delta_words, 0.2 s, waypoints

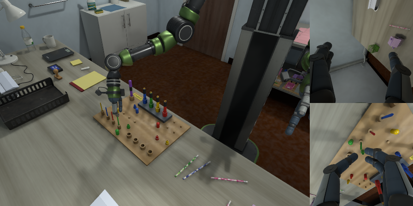R -185 646 695, 0 100 0, -1 0 100, 15, tips 0 -17 145, 12 15 146, -12 15 147. L 366 369 352, -52 51 -69, 31 86 41, 126, tips 0 75 145, 12 -74 147, -12 -74 147. Base. Camera 775, 0 65 76, 100 1 0

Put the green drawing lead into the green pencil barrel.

R right 0 tipaway 0 close 1t500500500i500500500m500500500 L right 0 B500500500
